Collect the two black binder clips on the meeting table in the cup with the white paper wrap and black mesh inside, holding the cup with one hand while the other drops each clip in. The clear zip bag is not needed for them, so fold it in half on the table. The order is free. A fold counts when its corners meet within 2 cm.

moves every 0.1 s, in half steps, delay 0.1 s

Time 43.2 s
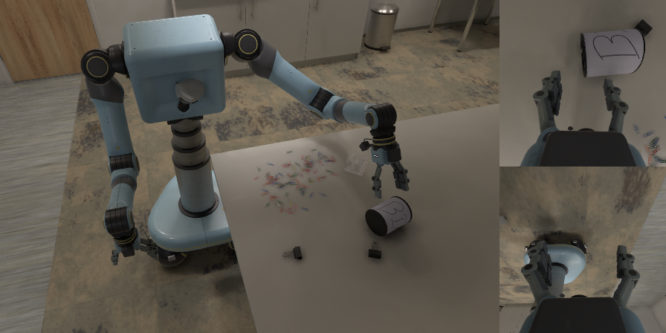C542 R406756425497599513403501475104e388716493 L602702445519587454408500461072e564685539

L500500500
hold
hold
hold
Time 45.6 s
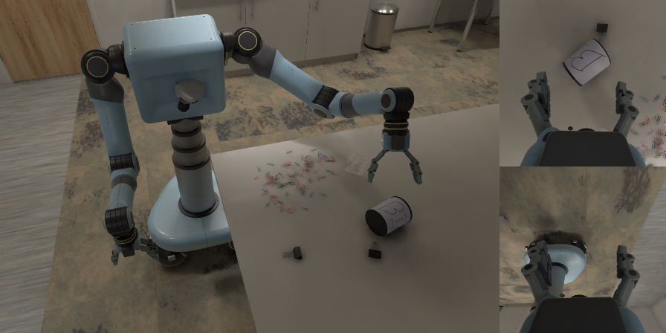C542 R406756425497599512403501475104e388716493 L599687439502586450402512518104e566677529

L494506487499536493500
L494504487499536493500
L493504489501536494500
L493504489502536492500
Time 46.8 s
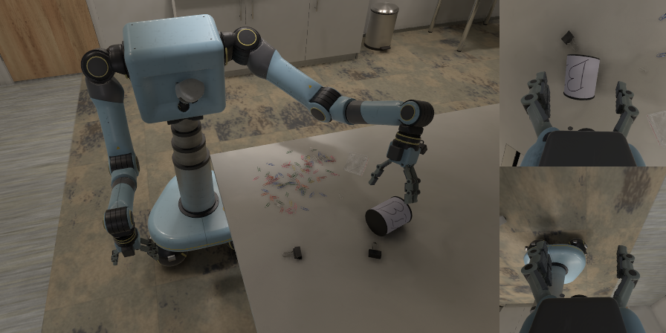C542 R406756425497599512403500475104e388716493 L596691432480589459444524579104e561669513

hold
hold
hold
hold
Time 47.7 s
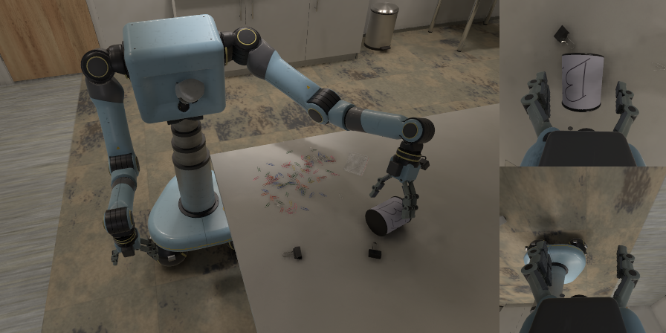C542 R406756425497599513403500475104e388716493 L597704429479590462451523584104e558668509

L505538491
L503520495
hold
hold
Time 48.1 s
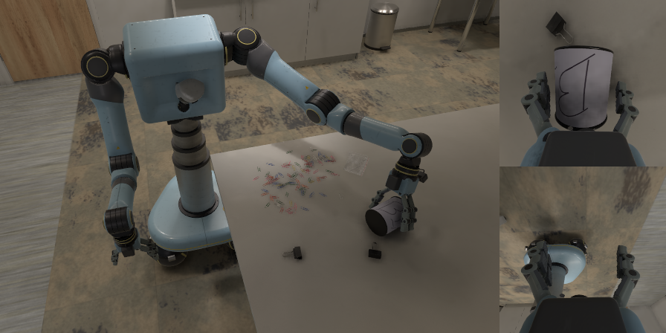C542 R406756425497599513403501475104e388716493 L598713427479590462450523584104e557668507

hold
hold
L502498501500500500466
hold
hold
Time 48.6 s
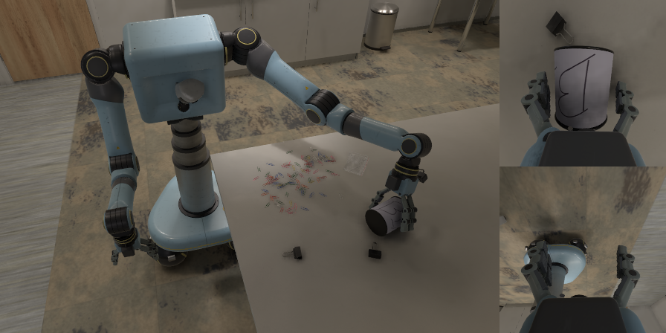C542 R406756425497599513403501475104e388716493 L598712427479590462450524584102e557668507

hold
hold
hold
hold
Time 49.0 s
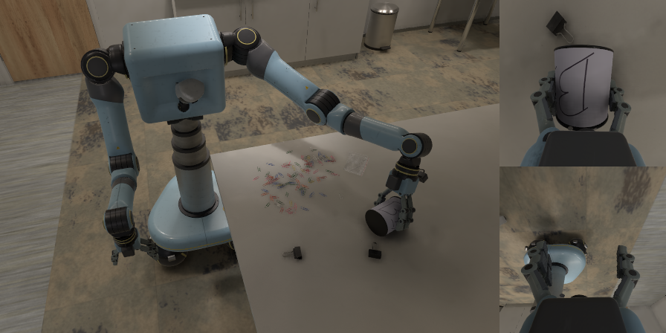C542 R406756425497599513403501475104e388716493 L599712427479590462450524584080e557668507

hold
L499484502
L499466502501500498500
L501454507507498488500
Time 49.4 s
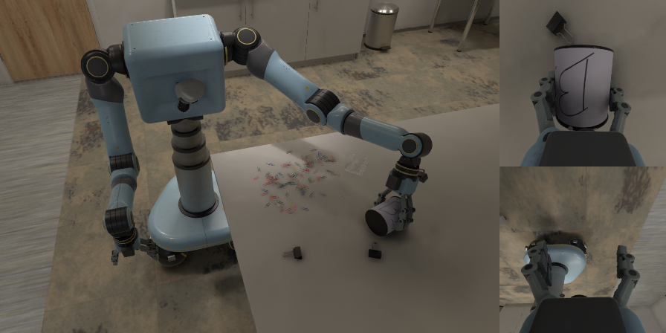C542 R406756425497599513403501475104e388716493 L598712427479590462450523584079e557668507

L502456513515498478500
L504468518520498472500
L505478519521498471500
L505488519522498469500
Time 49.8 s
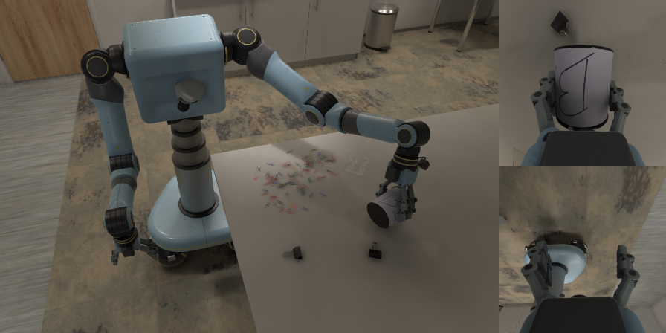C542 R406756425497599513403501475104e388716493 L599703429492595470452523585079e556669507

L505492519522498469500
L504494521523498467500
L504494521523498467500
L504496521522498469500
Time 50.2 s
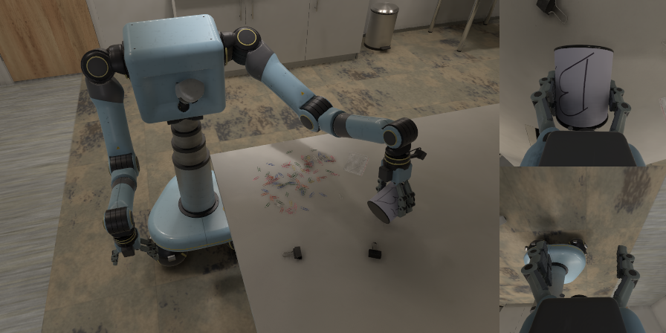C542 R406756425497599513403501475104e388716493 L600701433513598484455520587079e552673505

L505496519522498469500
L504498521523498467500
L505498519523498467500
L503498520523498467500
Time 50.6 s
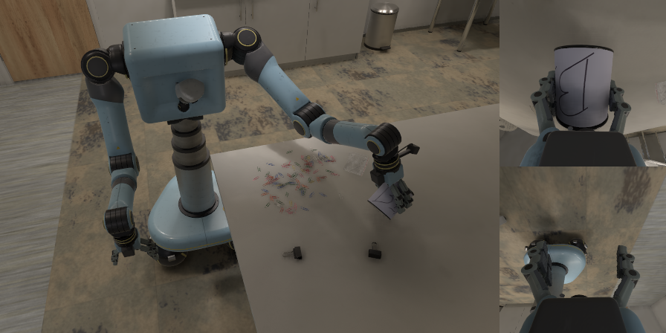C542 R406756425497599513403500475104e388716493 L602701437535594499458516589079e546678502

L503496520522498469500
L504496521522498469500
L505494519522498469500
L504496518523498467500
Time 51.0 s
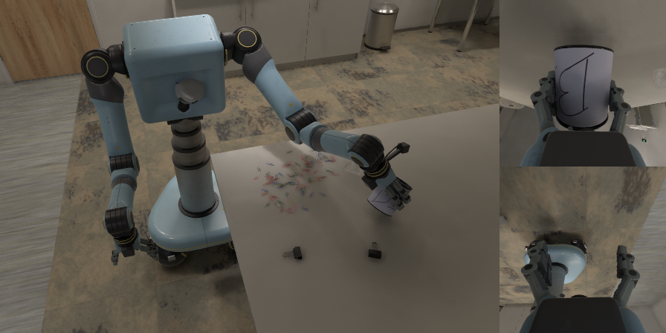C542 R406756425497599513403501475104e388716493 L603700441555583513459512591079e540682500

L504496518523498467500
L503498520523498467500
L503500520522498469500
L504502518522498469500
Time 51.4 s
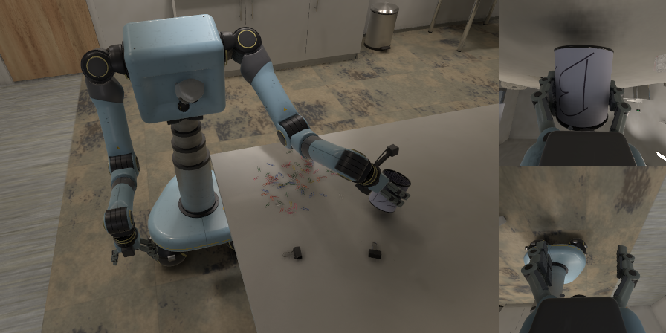C542 R406756425497599513403501475104e388716493 L603700445571565526460506591079e534687500

L504506518522496469500
L502516517519498471500
L501526514516500477500
L500530509511500485500
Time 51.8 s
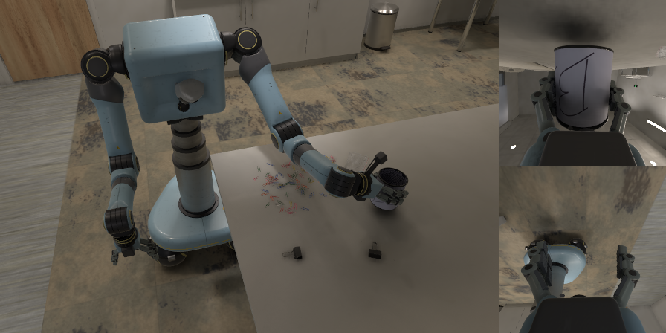C542 R406756425497599513403501475104e388716493 L604701448582544536459502591079e529692500

L500528504
L499516502
L500506500
hold
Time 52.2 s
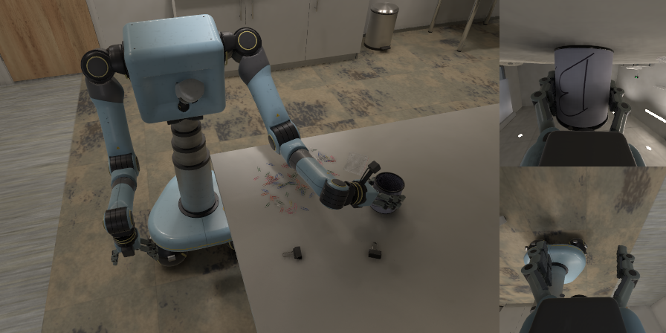C542 R406756425497599512403501475104e388716493 L604706449585537538459500591079e527694501

hold
L500502500497500501522
hold
hold
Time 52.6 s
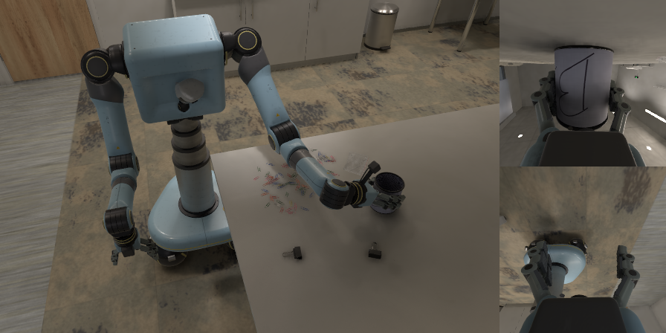C542 R406756425497599513403501475104e388716493 L604706449585537538459500591081e527694501

L496492500
L474462490
L451430477
L446402474
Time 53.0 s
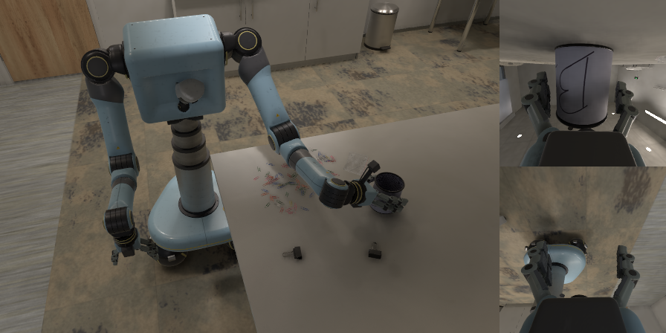C542 R406756425497599513403500475104e388716493 L603704449585537538459500591104e526694501

L459398479499498502500
L486416480489492507500
L506442478478486515500
L522470478471482518500
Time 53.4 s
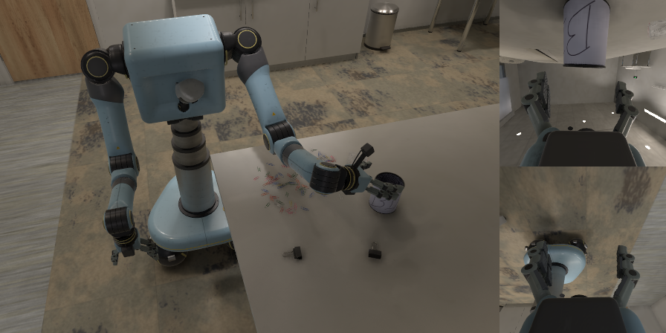C542 R406756425497599513403501475104e388716493 L594686444583540538458502591104e523687494

L526488478470482520500
L528500479470484520500
L528502479469484519500
L530504480469484519500
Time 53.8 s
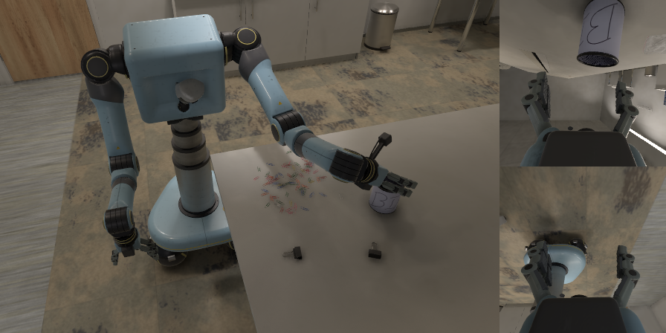C542 R406756425497599513403501475104e388716493 L599682439572558538446513583104e530672488

L528504479468484521500
L524504482468484521500
L523504483468484521500
L519504488469484519500
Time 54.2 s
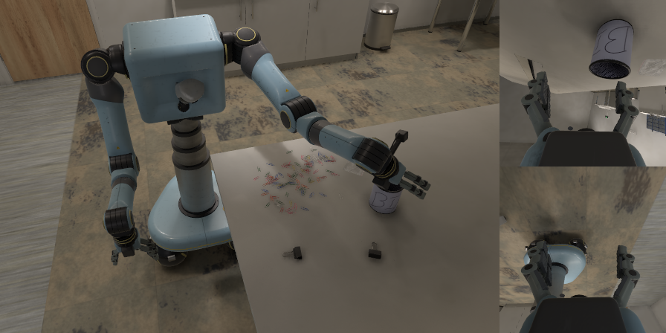C542 R406756425497599512403501475104e388716493 L605683435558575531434522572104e536658486

L517504491469484519500
L513504494469484519500
L510502499468484521500
L506502501468484521500
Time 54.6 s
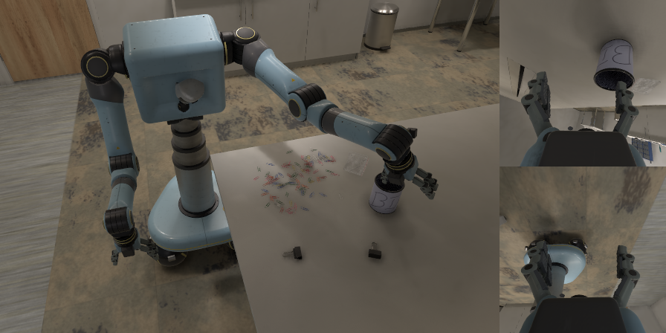C542 R406756425497599513403501475104e388716493 L608684433544587520423526558104e542650488

L503502506469484519500
L501502510469482519500
L498502512470482520500
L496502516470484520500
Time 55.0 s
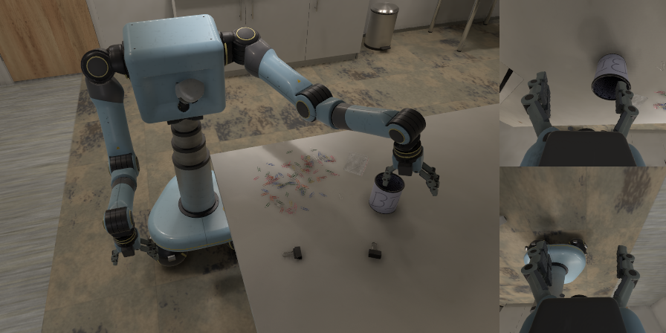C542 R406756425497599513403501475104e388716493 L609685433532595506415526545104e548655494

L492502518470484520500
L490502522469482519500
L488502525469482522500
L486502529469484522500
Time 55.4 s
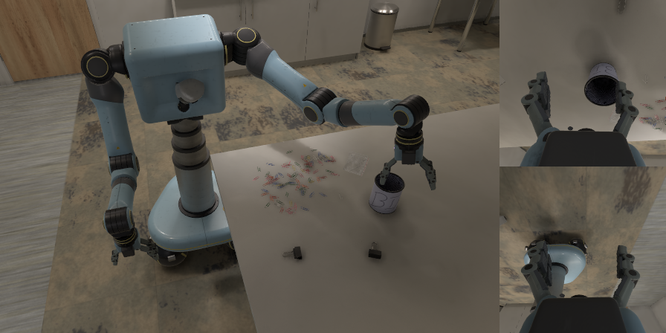C542 R406756425497599513403501475104e388716493 L607685437518597486406521527104e555664503

L486502529469484522500
L484502528470484520500
L484500528470482520500
L483500530469482522500
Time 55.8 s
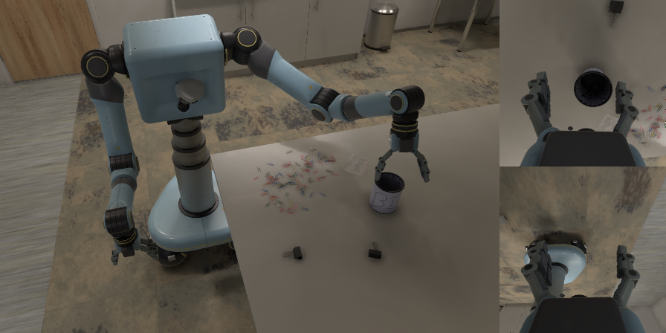C542 R406756425497599513403501475104e388716493 L605686442507594466401512512104e563673519

L486500529470484520500
L492500518480490514500
L496498507
hold
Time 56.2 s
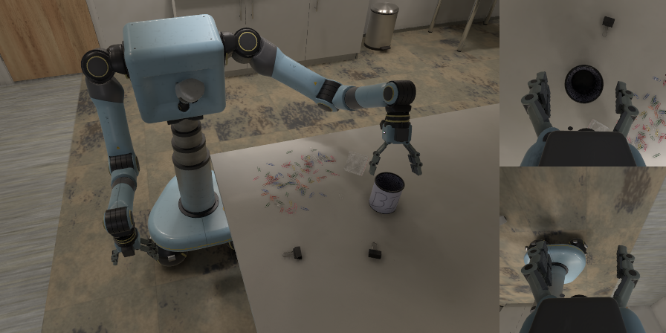C542 R406756425497599513403501475104e388716493 L602686447501587451400502501104e570675538

hold
hold
L500500500
L499506497
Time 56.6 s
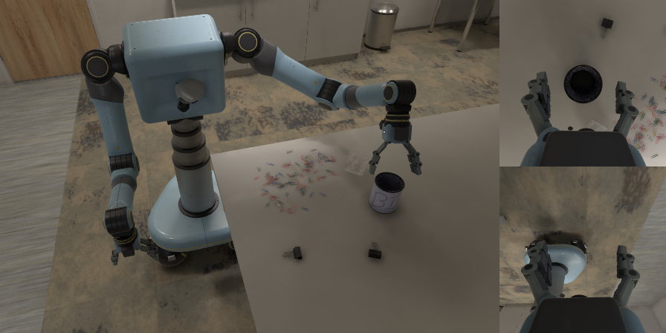C542 R406756425497599513403501475104e388716493 L602686447500586450400500500104e570675538

L498532492500502500500
L496562486
L497570489
L499558495
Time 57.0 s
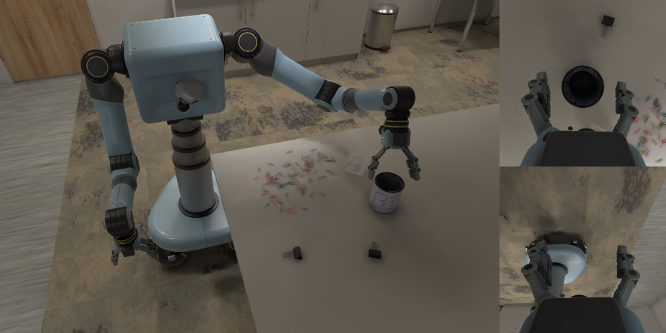C542 R406756425497599513403501475104e388716493 L601692446499586450400500501104e568678538

L500540500
L499528502
L499514502
hold
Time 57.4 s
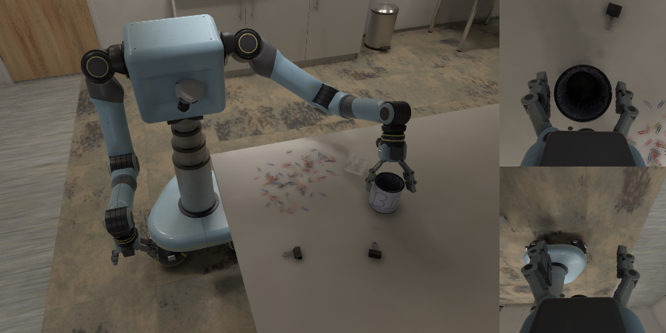C542 R406756425497599513403501475104e388716493 L601702445499586450400500501104e567681539

L500498500
hold
hold
L500498500501500498468
hold
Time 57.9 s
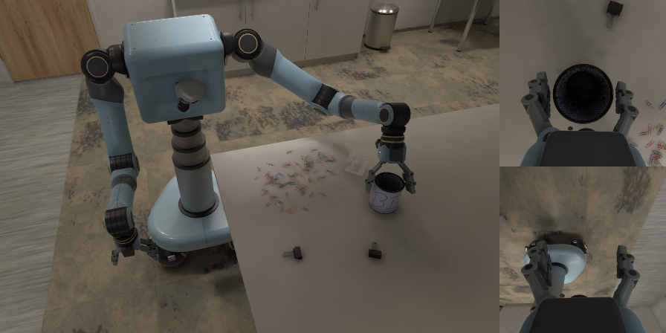C542 R406756425497599513403501475104e388716493 L601702445499586450400500501104e567682539

hold
L497500501
hold
hold
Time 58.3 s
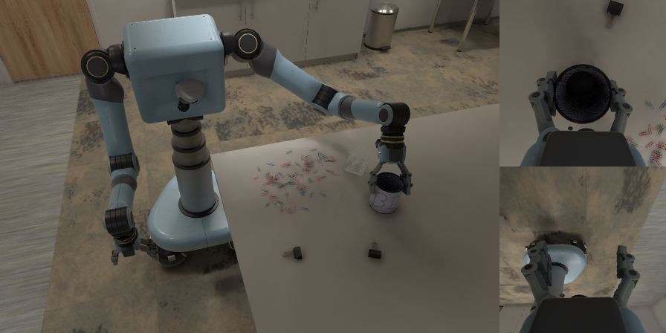C542 R406756425497599513403501475104e388716493 L601702445500587450400501501082e567682539

hold
L502500501
hold
hold
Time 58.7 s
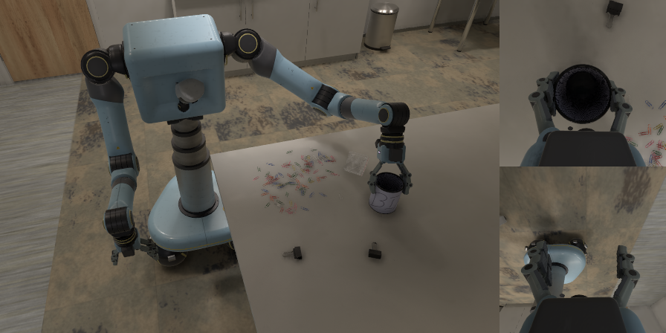C542 R406756425497599513403501475104e388716493 L601702445500587450400500501080e567682539

hold
R523484488490494490500 L500484500
R547468474479488481500 L498466499
R561458466473484475500 L489440491500502500500
R560460467473482475500 L471432481500504500500
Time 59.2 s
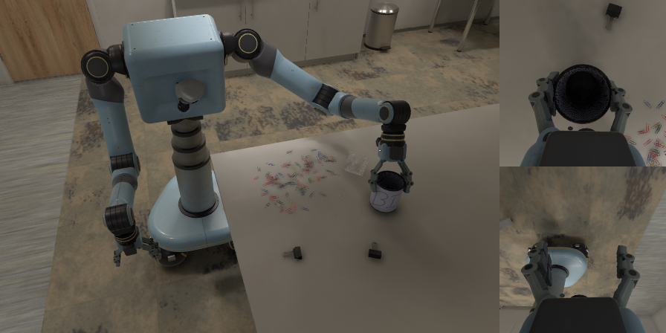C542 R409755424501600508404504472104e389717494 L601701445500587450400500501080e567681538

R560460467473484475500 L446446462500508500500
R562460468473484475500 L422472447500512500500
R561460466473484475500 L410492435500512500500
R561460466473484475500 L407498433500512500500
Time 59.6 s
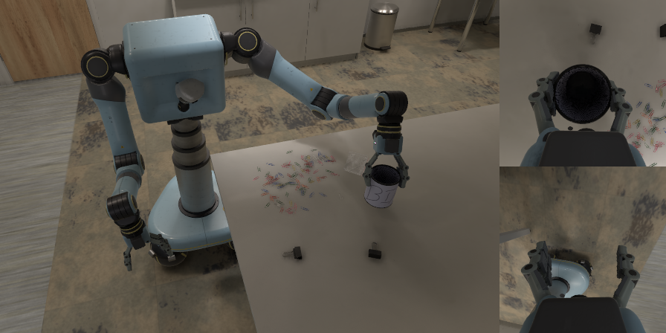C542 R423745416520597488410514458104e392717495 L591689438497587450400500506080e564680528

R562458468473484475500 L407502433499514502500
R561458470473484475500 L408504436499514502500
R560456467473484475500 L408502436499514502500
R560456467473484475500 L406502435500512500500
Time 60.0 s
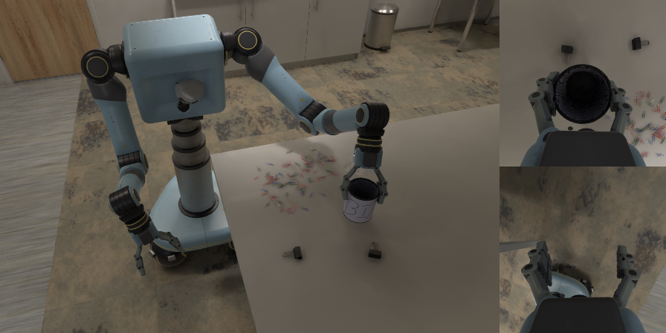C542 R435737409538589474418519446104e395716495 L573690425492587451401500515080e552685514

R562456468473482475500 L406500435500512500500
R561458470473482475500 L406502435498512499500
R561456470472484473500 L408502436498512499500
R561456470472484473500 L408502436500514500500
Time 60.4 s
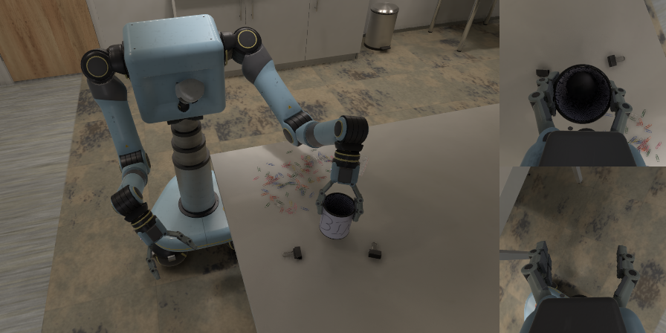C542 R448728403556575464429520433104e397715494 L554690411488587452403500523080e538685501

R561456470473484475500 L408500436499514502500
R559456469473484475500 L409500434499512502500
R560456472473484475500 L408502436498512499500
R558456471473484475500 L408502436498512499500
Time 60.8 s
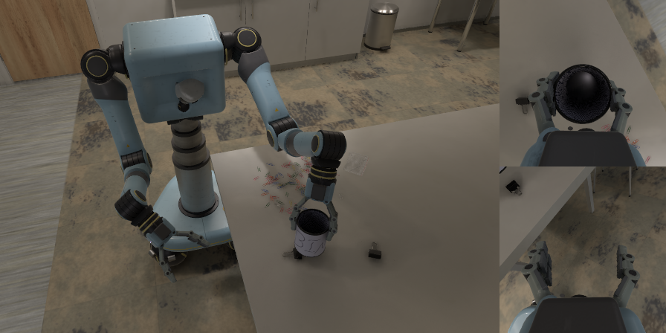C542 R460719396571556458440518422104e399714492 L535691398483587453405499532080e524682490

R560456472473482475500 L408500436500512500500
R560456472473482475500 L412500436499512502500
R558456471473484475500 L415500440497512501500
R558454471473484475500 L422502447497510501500
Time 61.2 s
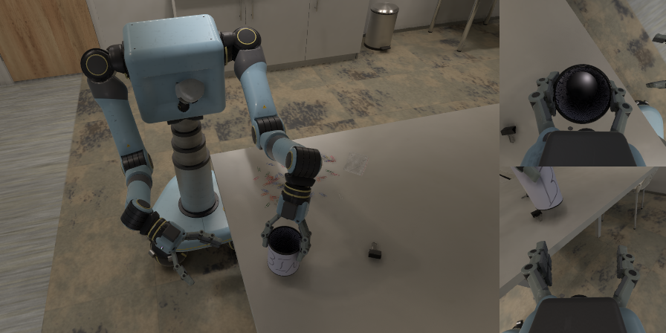C542 R471712391583538459451513414104e402710487 L518691386480587455408499540080e512673482

R559454474473484475500 L437500457500508500500
R555458476474484476500 L458498469500506500500
R536474486482490483500 L479498484
R513488494
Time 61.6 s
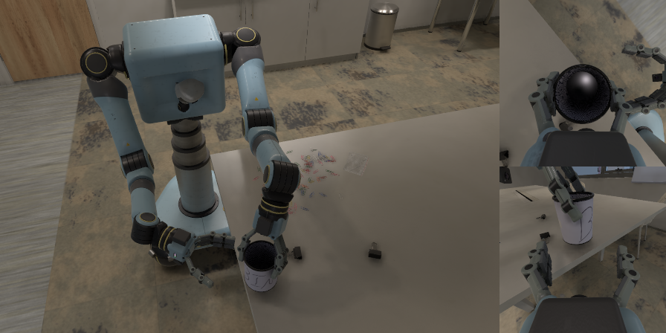C542 R484702385592513464464502407104e405704480 L503692375477587456412500547080e505662477

hold
hold
hold
hold
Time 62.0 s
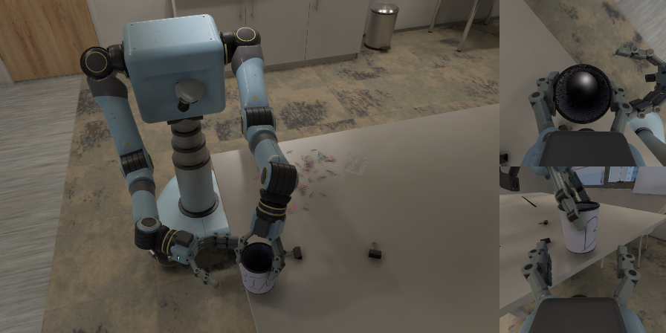C542 R486700384593508465465500406104e406702478 L502692375476587456412500547080e505661477

R539506492
R577510482
R592508476
R576506476
R554504482
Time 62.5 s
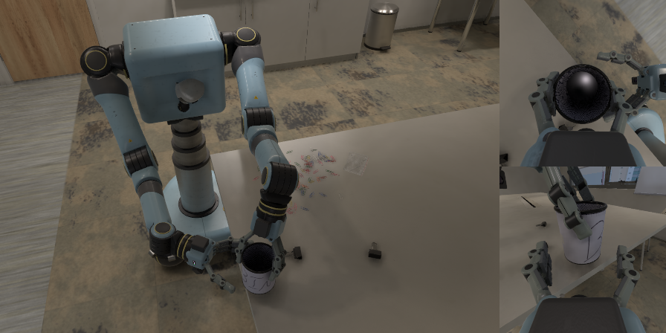C542 R498702381593508465465500406104e412695473 L502692375476587456412500547080e505661477

R537502487
R520502493501500503500
hold
hold
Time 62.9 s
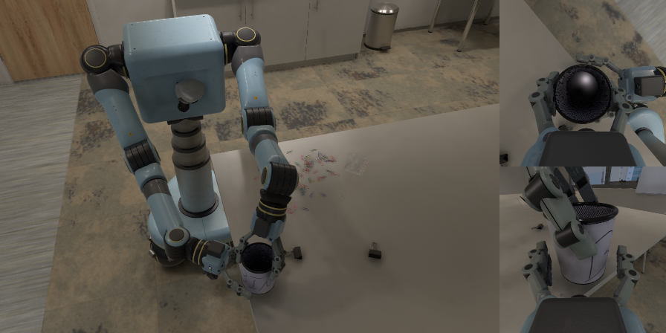C542 R506703378593509465465500406104e416685467 L502692375476587456412500547080e505661477

hold
hold
R500498500500500500466
hold
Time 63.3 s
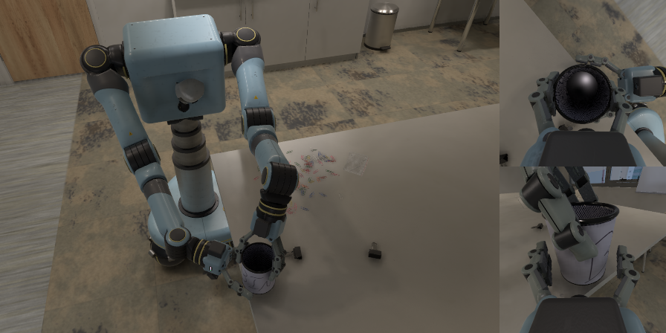C542 R506703378593509465465500406104e416685467 L502692375476587456412500547080e505661477

hold
L499498502
R499498502
hold
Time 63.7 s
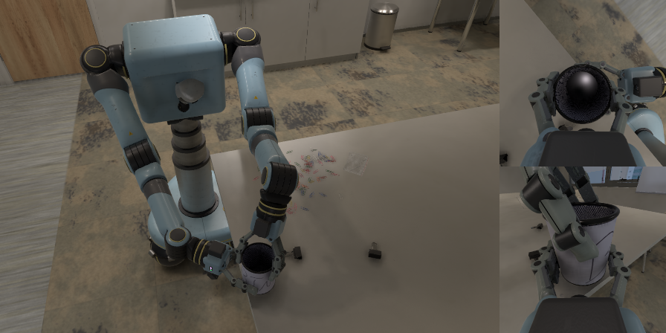C542 R506703378593509465465500406079e416684467 L502692375476586456411500546080e505661477

hold
hold
L501498503500500500519
hold
hold
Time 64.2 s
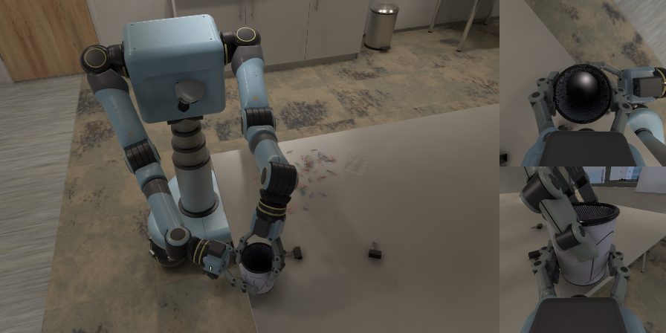C542 R506703378593509465465500406078e416685467 L502692375476586456411500546083e505662477

hold
hold
hold
L500474500
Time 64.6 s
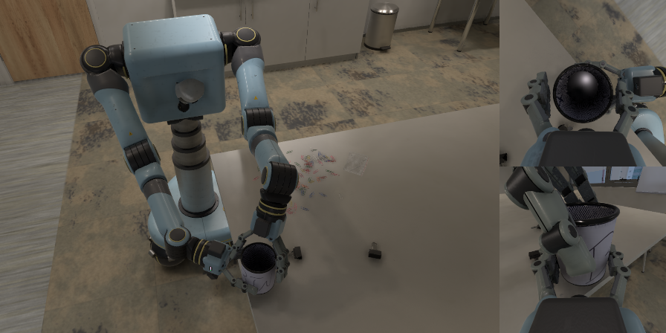C542 R506703378593509465465500406078e416685467 L502692375476586456411500546104e505662477

L500430500
L514406512500498500460
L537418532500494500460
L552452539501486498460
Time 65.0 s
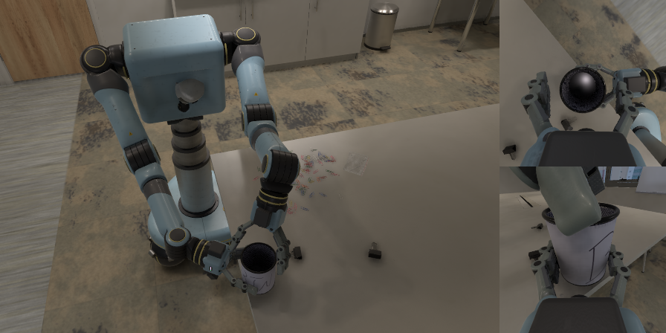C542 R506703378593509466465500406078e416685467 L503681375477586455411500546102e506657476

L549480528501474498466
L536498514501464498500
L528506504504460498500
L523506499502460497500
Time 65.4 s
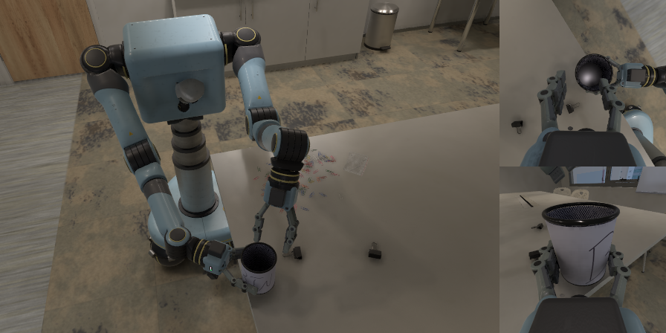C542 R506703378593509466465500406078e416685467 L512675381485587452405500531058e508662478

L520504497502460497500
L520506497501460498500
L521504496501460498500
L520506497502462497500
